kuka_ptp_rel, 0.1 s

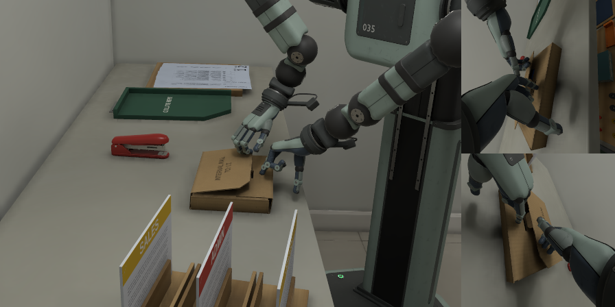R joints 105 4 36 134 65 51 43, 368 -133 56, 0 -1 -100, 100 -7 0, 0, tips 54 80 67, 19 67 88, 4 70 93, -11 66 89. L joints 92 22 43 112 -5 23 -109, 407 -26 39, 28 -12 -95, -15 97 -17, 57, tips 13 10 103, 14 -82 105, 5 -37 63, -8 -33 55. Torso joints 728. Base. Camera 1254 786 579, -61 -70 -38, -76 65 3

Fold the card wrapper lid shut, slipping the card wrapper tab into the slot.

R: PTP_REL {A1 0.00, A2 -0.06, A3 0.00, A4 0.02, A5 0.07, A6 0.00, A7 0.12}
L: PTP_REL {A1 0.05, A2 -0.04, A3 0.04, A4 -0.10, A5 0.05, A6 -0.08, A7 0.08}
L: GRIP(53.3)
